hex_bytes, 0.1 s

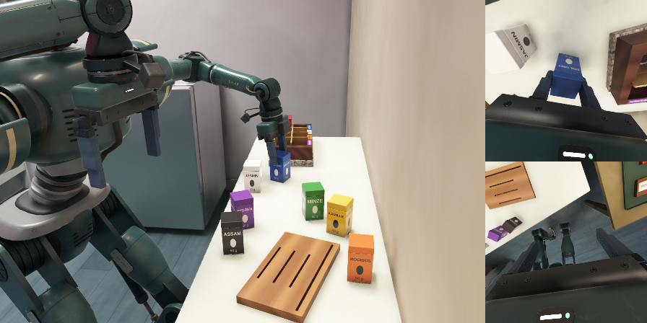R -178 226 559, 0 100 0, -45 0 -89, 110. L 86 486 1180, 14 99 -9, 58 -1 81, 47. Base. Camera 557, -2 39 92, 100 5 0

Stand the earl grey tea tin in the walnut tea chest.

8008008008008008000007FA8067CD8008008009F8800800800
